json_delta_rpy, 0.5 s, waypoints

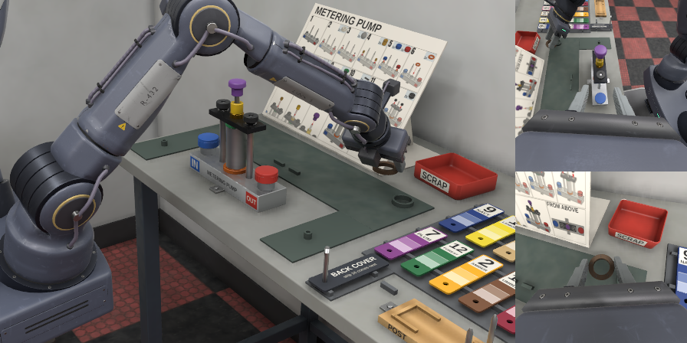R 655 -389 64, 68 18 -71, 24 -97 -1, 48. L 490 -48 242, -19 -68 -71, -96 27 0, 46. Base. Camera -420 -1111 620, 64 64 -42, 71 -70 3

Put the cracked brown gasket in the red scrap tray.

{"right": {"position": {"x": 114.4, "y": -56.2, "z": 3.8}, "rotation": {"roll": -0.6, "pitch": -0.2, "yaw": -23.9}, "grip": 0.34}, "left": {"position": {"x": 0.0, "y": 0.2, "z": -0.1}}}
